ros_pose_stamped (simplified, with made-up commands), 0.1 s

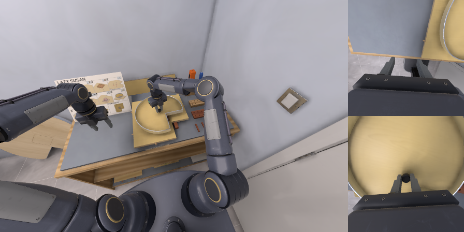R 586 -46 130, -1 0 -100, 36 -93 0, 22. L 444 254 239, 0 -1 -100, 2 -100 1, 60. Base. Head -14 52. Camera 47 -17 739, 60 -15 -79, -24 -97 0
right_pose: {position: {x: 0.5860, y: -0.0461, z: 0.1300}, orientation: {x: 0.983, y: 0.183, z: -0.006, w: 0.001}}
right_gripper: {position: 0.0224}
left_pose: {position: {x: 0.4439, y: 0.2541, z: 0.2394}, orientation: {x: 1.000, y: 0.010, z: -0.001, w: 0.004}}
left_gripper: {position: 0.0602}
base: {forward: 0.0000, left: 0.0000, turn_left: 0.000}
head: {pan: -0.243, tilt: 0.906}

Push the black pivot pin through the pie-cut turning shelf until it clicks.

right_pose: {position: {x: 0.5861, y: -0.0462, z: 0.1301}, orientation: {x: 0.983, y: 0.183, z: -0.006, w: 0.001}}
right_gripper: {position: 0.0344}
base: {forward: 0.0001, left: -0.0001, turn_left: 0.000}
